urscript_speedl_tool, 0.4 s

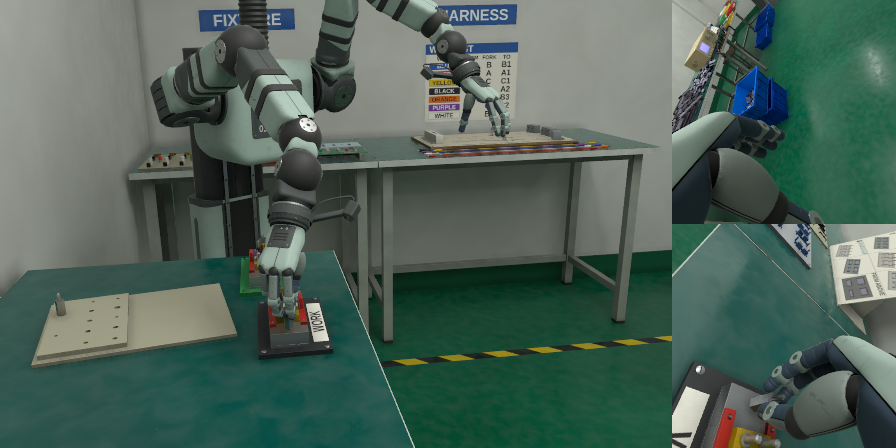R -76 353 808, -1 100 1, -27 0 -96, 7, tips 12 29 104, 20 49 105, 4 49 105, -8 36 47. L 312 181 1356, 0 100 0, -66 0 75, 81, tips 13 10 103, 18 -89 104, 3 -89 105, -11 -90 102. Base. Camera 416, -1 27 96, 100 3 0

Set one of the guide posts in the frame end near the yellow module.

speedl(in_tool([-0.003, -0.002, -0.027, 0.01, 0.02, -2.15]), a=5) # right
rq_move(214) # right
set_thumb([0.000, -0.008, 0.001]) # right
set_index([0.000, 0.011, 0.000]) # right
set_middle([0.000, 0.006, 0.000]) # right
set_ring([0.000, -0.003, 0.010]) # right
speedl(in_tool([0.000, 0.001, -0.001, 0.00, 0.00, 0.00]), a=5) # left
rq_move(0) # left
set_thumb([0.000, 0.000, 0.000]) # left
set_index([0.000, 0.000, 0.000]) # left
set_middle([0.000, 0.000, 0.000]) # left
set_ring([0.000, 0.000, 0.000]) # left
set_base([0.000, 0.000, 0.000])
